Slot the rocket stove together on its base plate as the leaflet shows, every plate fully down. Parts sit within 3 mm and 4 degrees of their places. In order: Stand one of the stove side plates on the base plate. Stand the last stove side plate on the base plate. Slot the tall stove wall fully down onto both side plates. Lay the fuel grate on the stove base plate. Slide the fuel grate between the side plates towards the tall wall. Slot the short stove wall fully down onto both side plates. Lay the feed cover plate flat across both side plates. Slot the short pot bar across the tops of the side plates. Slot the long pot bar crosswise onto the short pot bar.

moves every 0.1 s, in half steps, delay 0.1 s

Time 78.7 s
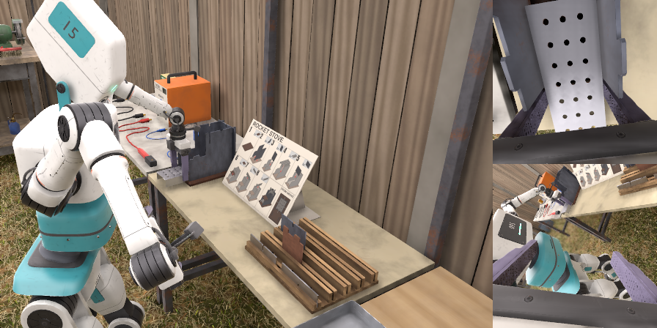C526 R456658471489542590546583467128e426589461 L434742706500600500556500417087e370636693

L501502498500500500517
hold
L500500500
L500498500
L500496500
L498492499
L496476498
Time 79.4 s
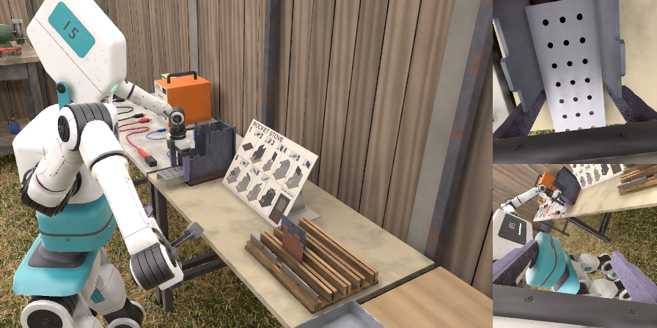C526 R456658471489542590546583467128e426589461 L434741706500600500556500417104e370636693

L492462494500500500460
L475462484500500500460e465480490
L455474470500500500460e450478485
L441486461e448470480
L435496456
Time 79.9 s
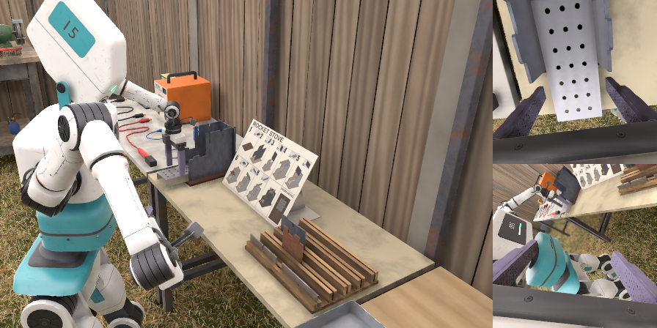C526 R456658471489542590546583467128e426589461 L427733701501600501556500417098e360629689

L433502455497500501460
L438504457497500501474
L458516471
L483528490
L512526508
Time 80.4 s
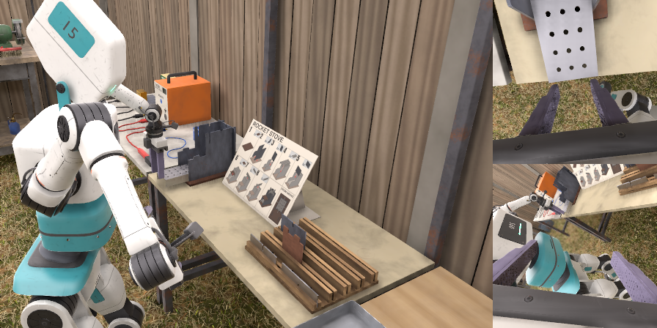C526 R455658471489542590546583467128e426589461 L412735691501600500556500417040e352623685

L534514523
L545506530
L553502534
L554500535
L552498536
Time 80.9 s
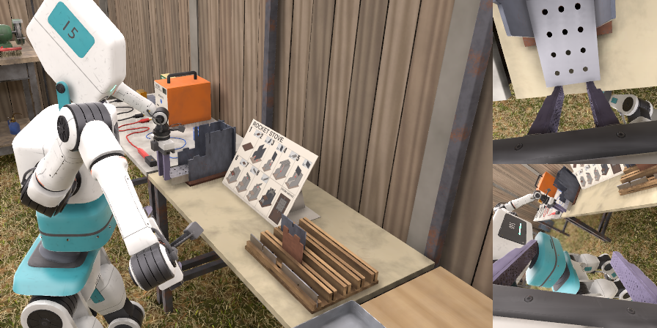C526 R456658471489542590546583467128e426589461 L422738697500600499557499418040e361630690

L552498536
L549498532
L544498528
L535500523
L520500514
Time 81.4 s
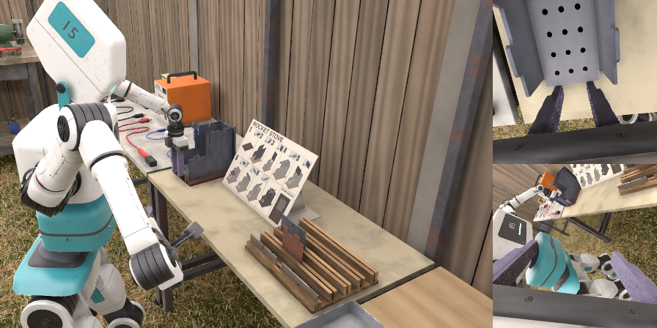C526 R455658471489542590546583467128e426589461 L434738705500600499556499417040e370636693

hold
hold
hold
L485492490
L473482483e464486492
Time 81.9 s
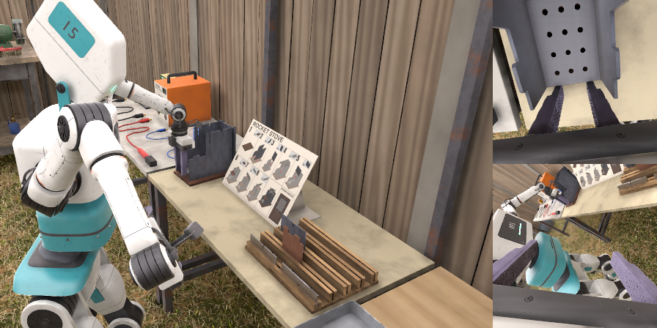C526 R456658471489542590546583467128e426589461 L435738706500600499556499417040e369635692

L471466482500498500500
L479454483500494500490
L486458482500484500500
L493464477500474500500
L501468461499470502500
